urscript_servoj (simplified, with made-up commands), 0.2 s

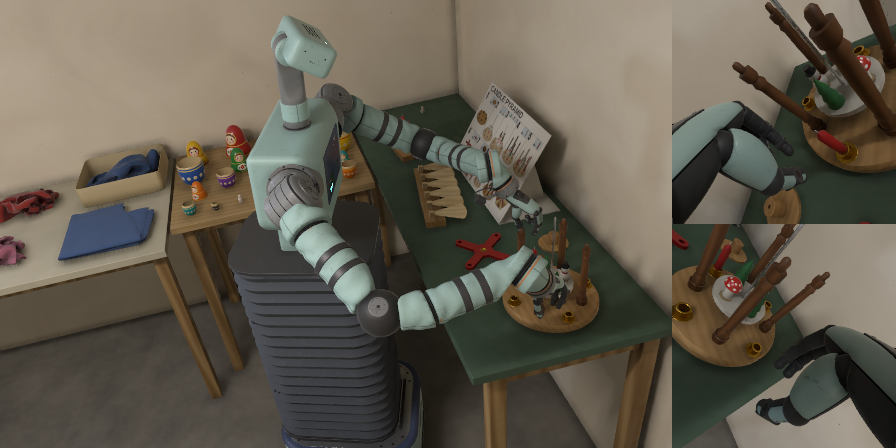R joints 44 50 -28 80 96 -77 -2, 573 -274 942, 0 0 -100, 72 70 0, 35, tips 12 15 104, 18 63 106, 4 63 105. L joints 53 24 -45 88 52 -84 61, 562 26 927, 6 0 -100, -93 36 -6, 9, tips 12 -23 104, 13 -53 106, 5 -37 61. Torso joints 297. Base. Camera 416 -1263 1897, -22 79 -57, 97 16 -16
right: servoj([0.7760, 0.8755, -0.4885, 1.3934, 1.6816, -1.3364, -0.0417])
right: rq_move(143)
right: set_thumb([0.012, 0.015, 0.104])
right: set_index([0.018, 0.063, 0.106])
right: set_middle([0.004, 0.063, 0.105])
left: servoj([0.9278, 0.4156, -0.7893, 1.5405, 0.9065, -1.4641, 1.0625])
left: rq_move(227)
left: set_thumb([0.012, -0.023, 0.104])
left: set_index([0.013, -0.053, 0.106])
left: set_middle([0.005, -0.037, 0.061])
set_torso([0.297])
set_base([0.000, 0.000, 0.0000])

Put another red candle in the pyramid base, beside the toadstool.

right: servoj([0.7764, 0.8741, -0.4886, 1.3900, 1.6819, -1.3361, -0.0440])
right: rq_move(144)
right: set_thumb([0.013, 0.015, 0.104])
left: servoj([0.8376, 0.5196, -0.7368, 1.7104, 0.9172, -1.5871, 1.1942])
left: rq_move(194)
left: set_thumb([0.013, -0.017, 0.104])
left: set_index([0.012, -0.060, 0.105])
left: set_middle([0.005, -0.037, 0.062])
set_base([0.000, 0.000, 0.0001])
